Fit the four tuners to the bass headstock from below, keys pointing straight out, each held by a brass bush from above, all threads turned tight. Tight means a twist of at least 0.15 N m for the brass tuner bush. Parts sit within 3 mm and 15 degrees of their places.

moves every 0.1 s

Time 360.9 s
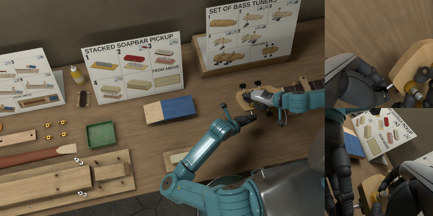C569 R594780364491599507421488560013t515528605i518568608m506543566e691736355 L596785351592507538509400496000t516461624i524445625m507446625e512778277

R500500499500489501500t502494502m500501507
R500501498500477500500m500500506e511485500
R500501499500468500500t502495502
R500501499500465501500e506475503
R501502501500465501500
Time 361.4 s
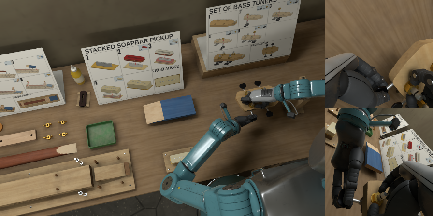C569 R593780363490599502402489516016t519524606i517568608m506543574e694728355 L596785351592507538509400496000t516461624i524445625m507446625e512778277

R500502502500466501500m500500501
R499502502500465501500
R499502501500462501500t498499501
R499502499500458501500t498499501i500498499
R499503499500460502500t499504501i501494500
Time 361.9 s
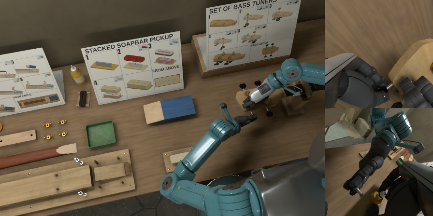C569 R593780363490599494414489451017t518523606i517567608m506543574e686729358 L596785351592507538509400496000t516461624i524445625m507446625e512778277

R499505499499465501500t499504500
R500505499500477500500t499504500i500495500
Rt499503500i500500499
R500504500500498500500t500503501
Rt500503501
